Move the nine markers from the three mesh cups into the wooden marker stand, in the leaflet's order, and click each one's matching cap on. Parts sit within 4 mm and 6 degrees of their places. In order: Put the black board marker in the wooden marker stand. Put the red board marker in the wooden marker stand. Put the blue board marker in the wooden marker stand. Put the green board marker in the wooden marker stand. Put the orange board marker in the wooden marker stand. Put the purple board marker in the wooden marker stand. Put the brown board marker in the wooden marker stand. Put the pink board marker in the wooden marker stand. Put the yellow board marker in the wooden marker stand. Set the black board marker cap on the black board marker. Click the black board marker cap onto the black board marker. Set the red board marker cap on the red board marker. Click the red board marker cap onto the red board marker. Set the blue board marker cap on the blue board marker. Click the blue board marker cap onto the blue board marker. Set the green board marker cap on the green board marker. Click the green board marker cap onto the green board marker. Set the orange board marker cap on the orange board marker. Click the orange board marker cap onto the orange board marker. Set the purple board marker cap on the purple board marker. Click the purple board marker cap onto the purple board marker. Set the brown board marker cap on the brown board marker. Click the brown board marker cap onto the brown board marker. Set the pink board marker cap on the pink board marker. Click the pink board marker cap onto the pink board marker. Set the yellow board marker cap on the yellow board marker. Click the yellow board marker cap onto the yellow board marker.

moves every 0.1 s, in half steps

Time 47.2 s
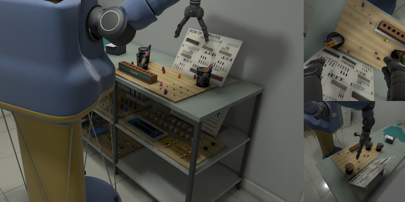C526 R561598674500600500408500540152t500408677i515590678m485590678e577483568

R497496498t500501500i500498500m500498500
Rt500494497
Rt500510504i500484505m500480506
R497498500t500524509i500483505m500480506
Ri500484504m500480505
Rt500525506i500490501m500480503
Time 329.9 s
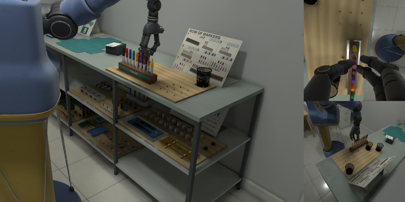C526 R501622660495600500426496433010t500486677i515524678m485513678e521490561

R497518498
R497520498
R497512498
hold
R500496497
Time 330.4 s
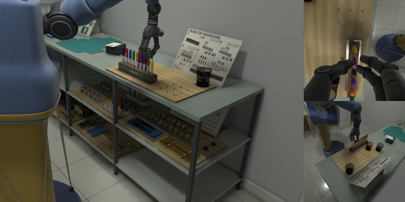C526 R500626660495600500426496432010t500486677i515524678m485513678e522492562

hold
Rt500501500m500496499
Rt500501500m500499500
Rt500499500i500501500m500501500
Rt500498500i500503500m500502500
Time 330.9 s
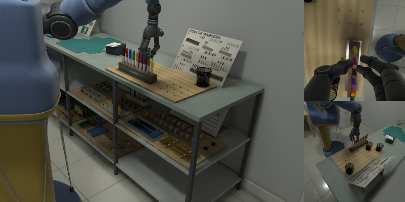C526 R501626660495600500426496432013t500484677i515524678m485515679e522492562

Rt500497499i500504500m500503499
Rt500496499m500503499
Ri500501500m500504500
Rt500496500i500497500m500505500
R497496498i500495500
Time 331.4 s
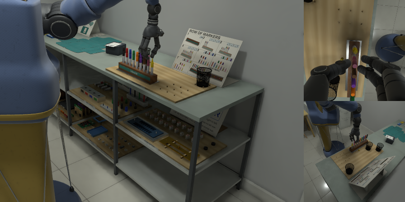C526 R501626660495600500426496432021t500480676i515527678m485519678e522492562

R497484498i500494500m500502500
R497472498t500499500
R495468496499500494500
R492474494500500490500
R492484497499500492500
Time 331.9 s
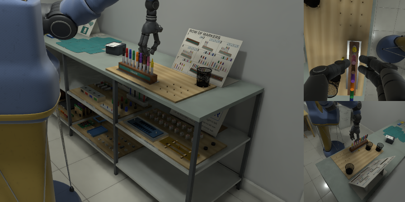C526 R500620659499600500426500433021t500478676i515521678m485521678e520489561

hold
hold
hold
Rt500504500i500497500m500496500
Ri500496500m500495500
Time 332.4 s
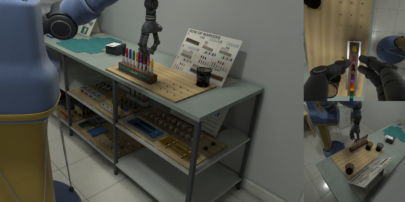C526 R500620659500600499426500433018t500480676i515520678m485519678e519488561

Rt500505500i500496500m500495500
Rt500505500i500496500m500495500
Rt500504500i500496500m500495500
Rt500505500i500496500m500495500
Rt500504500i500496500m500494500
